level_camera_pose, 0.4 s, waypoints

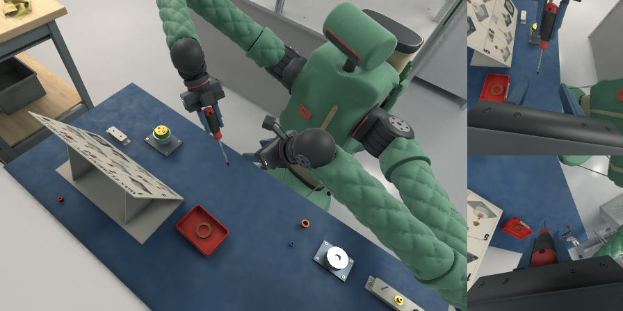R -4 651 545, 36 84 -40, 85 -13 50, 32. L 113 629 449, -46 75 48, 73 0 69, 58. Base. Camera 900, 7 82 56, 100 -8 0
R499663386536584460585487550032 L528657362454575548573500569058 B500500500

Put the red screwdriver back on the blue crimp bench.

R514668378547572450574499568000 L525663365
